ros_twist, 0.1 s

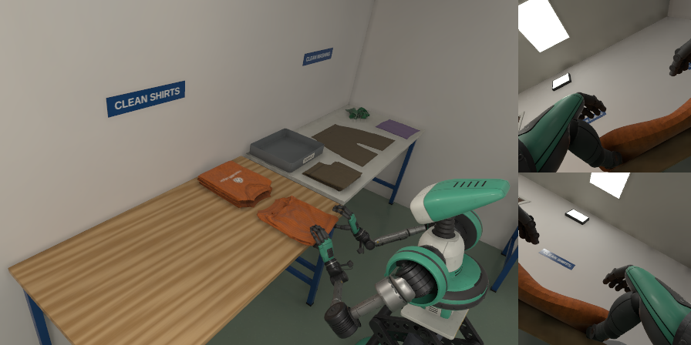R 567 -165 853, 95 30 -6, 6 2 100, 80, tips 16 -2 124, 21 93 126, 4 94 125, -12 94 122, -27 95 107. L 549 34 856, 98 -19 -7, -7 3 -100, 78, tips 15 0 124, 21 -93 125, 4 -93 125, -13 -94 122, -27 -95 107. Base. Camera -66 1280 1964, 54 -67 -51, -73 -67 11

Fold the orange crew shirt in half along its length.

right_twist: {linear: {x: 0.000, y: 0.000, z: 0.000}, angular: {x: 0.00, y: 0.00, z: 0.00}}
right_gripper: {position: 0.065}
right_thumb: {thumb_x: 0.000, thumb_y: 0.000, thumb_z: 0.000}
right_index: {index_x: 0.000, index_y: 0.000, index_z: 0.000}
right_middle: {middle_x: 0.000, middle_y: 0.000, middle_z: 0.000}
right_ring: {ring_x: 0.000, ring_y: 0.000, ring_z: 0.000}
right_little: {little_x: 0.000, little_y: 0.000, little_z: 0.000}
left_twist: {linear: {x: 0.000, y: 0.000, z: 0.000}, angular: {x: 0.00, y: 0.00, z: 0.00}}
left_gripper: {position: 0.078}
left_thumb: {thumb_x: 0.000, thumb_y: 0.000, thumb_z: 0.000}
left_index: {index_x: 0.000, index_y: 0.000, index_z: 0.000}
left_middle: {middle_x: 0.000, middle_y: 0.000, middle_z: 0.000}
left_ring: {ring_x: 0.000, ring_y: 0.000, ring_z: 0.000}
left_little: {little_x: 0.000, little_y: 0.000, little_z: 0.000}
cmd_vel: {linear: {x: 0.000, y: 0.000}, angular: {z: 0.00}}
